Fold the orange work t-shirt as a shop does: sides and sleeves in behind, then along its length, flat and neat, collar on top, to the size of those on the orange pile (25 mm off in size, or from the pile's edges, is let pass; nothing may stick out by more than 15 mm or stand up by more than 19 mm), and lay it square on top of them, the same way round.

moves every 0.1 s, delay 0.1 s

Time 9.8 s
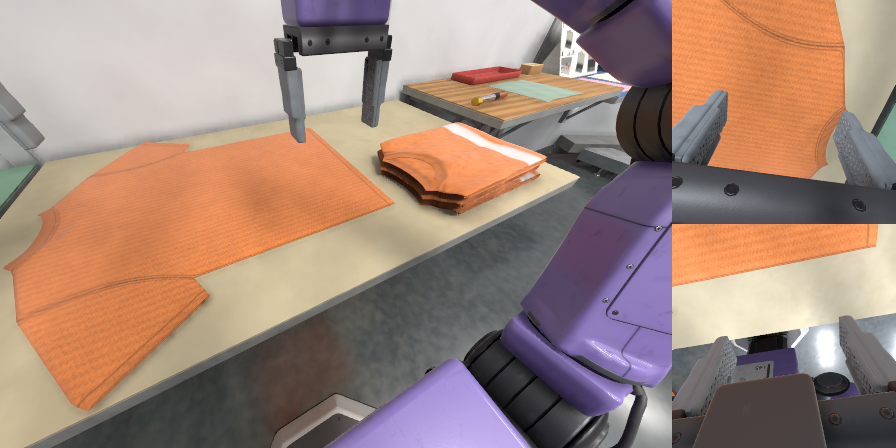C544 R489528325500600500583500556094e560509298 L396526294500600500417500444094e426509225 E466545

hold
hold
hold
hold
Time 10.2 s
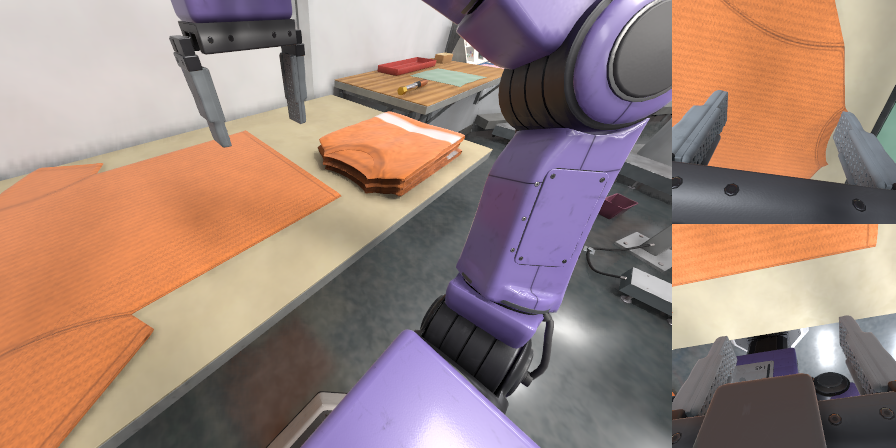C544 R476528322500600500574500567094e550509306 L389526279500600500426500433094e427509215 E458545

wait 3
E510504
E535514
E568528
E599541
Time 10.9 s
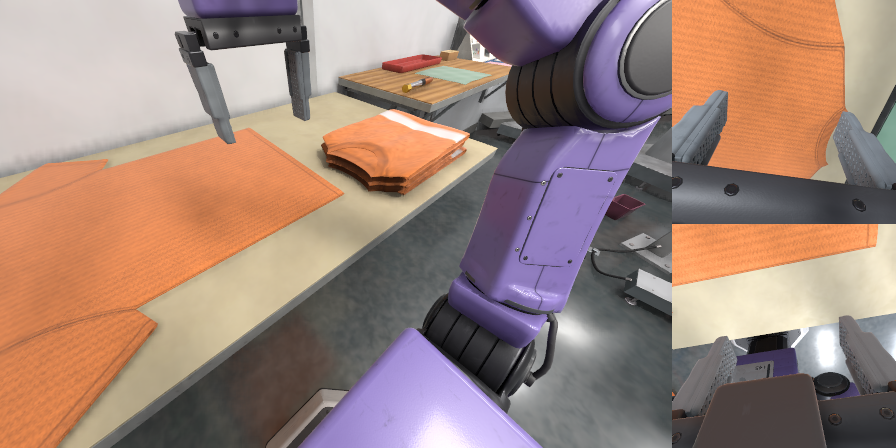C546 R483528324500600500579500561094e556508302 L393526288500600500421500439094e426509221 E462547

E618548
E619548
E602541
E569528
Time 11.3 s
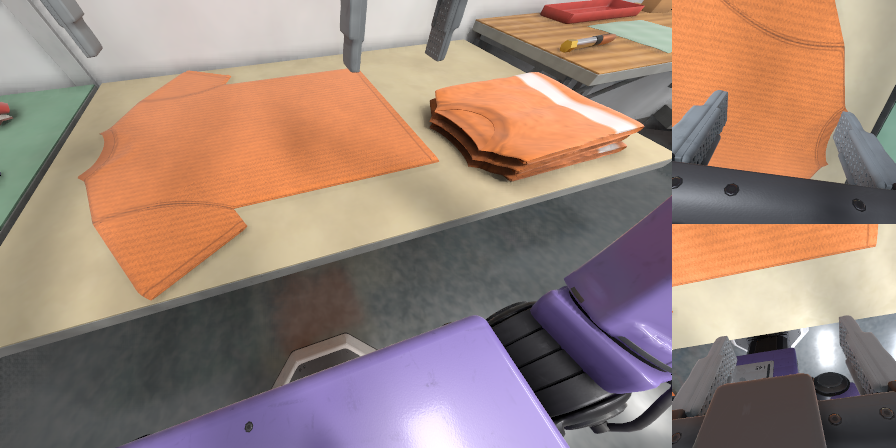C557 R528524324500600500598500518094e582505271 L431522334500600500402500482094e430505259 E490558

hold
hold
hold
hold
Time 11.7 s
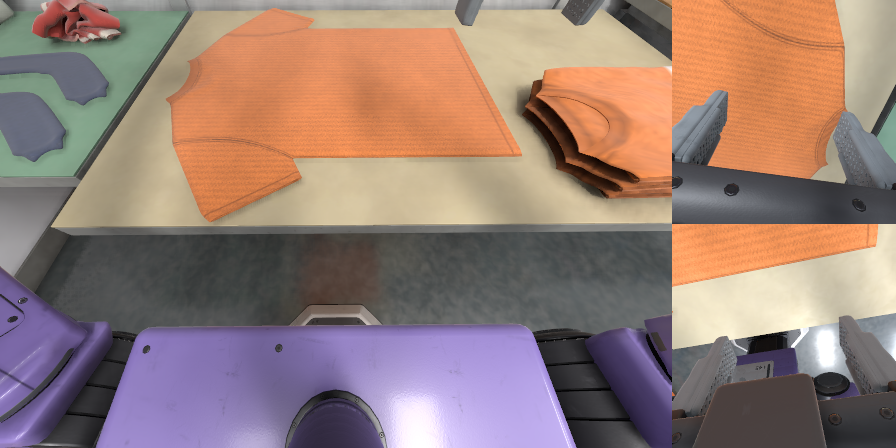C561 R544523319500600500600500500094e588504257 L450521345500600500400500500094e435504272 E500562

hold
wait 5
Re504497501 Le498494497
hold
Re507494501 L500500500e497488495
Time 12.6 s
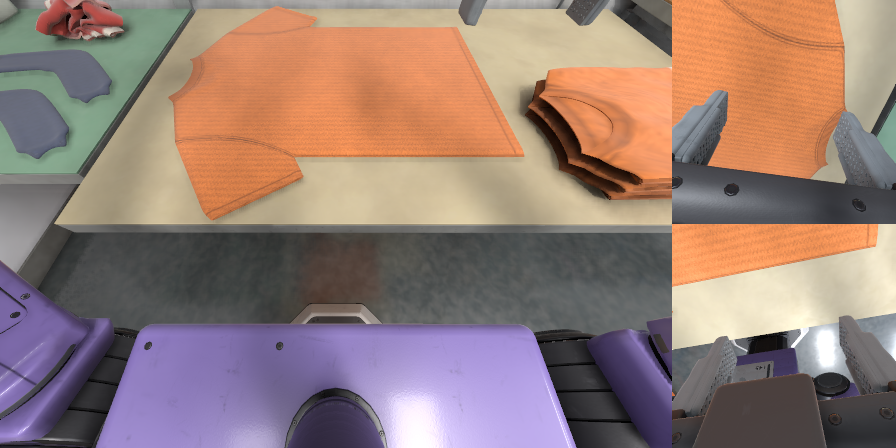C562 R544524319500600500600500500094e588504257 L450522346500600500400500500094e435504272 E500562

R500501500e507493501 Le496488494
Re508492501 Le496485494
Re508491501 Le496485494
Re509491501 Le496484494
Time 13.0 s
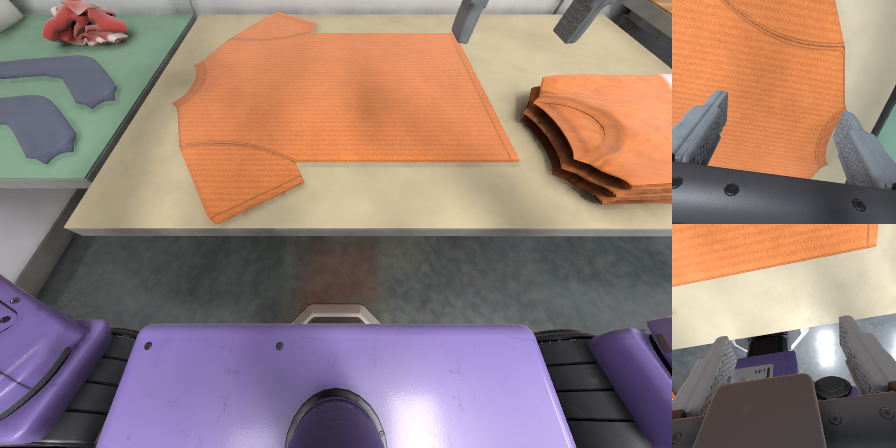C562 R544528319500600500600500500094e591505257 L450526346500600500400500500094e434503270 E500562

Re509490501 Le496483494
Re510489502 Le495481494
Re510488502 Le495480494
Re511487502 L500501500e495479494
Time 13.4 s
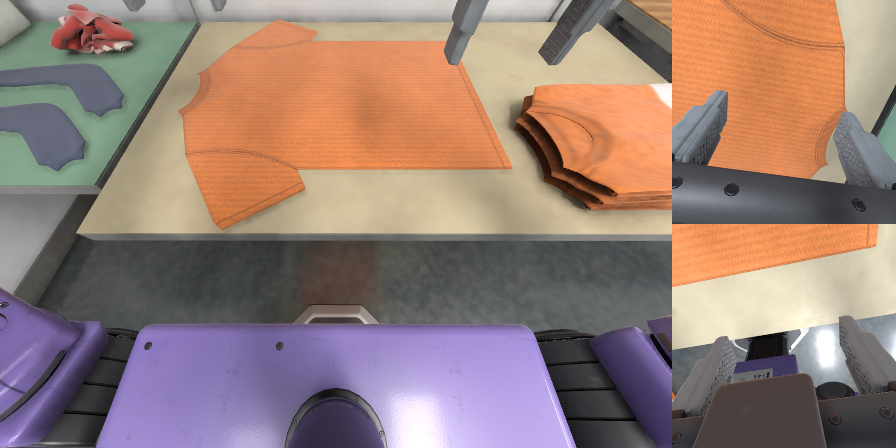C562 R544533319500600500600500500094e594507258 L450531346500600500400500500094e432502268 E500562

Re511487503 Le495478494
Re511486503 Le495477494
Re511485503 Le495476495
Re511484503 Le495475495
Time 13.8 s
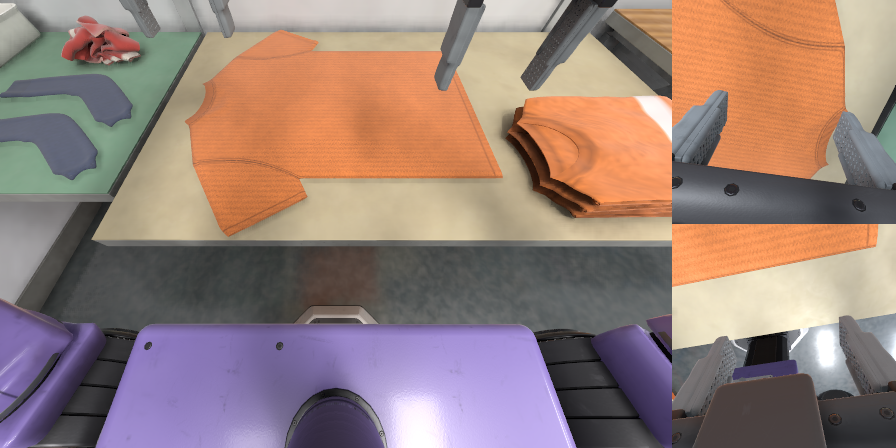C562 R544540319500600500600500500094e597509259 L450538346500600500400500500094e431502266 E500562

Re511483504 Le495474496
Re511483504 Le495473496
Re511482504 Le495473497
Re511482504 Le496473498
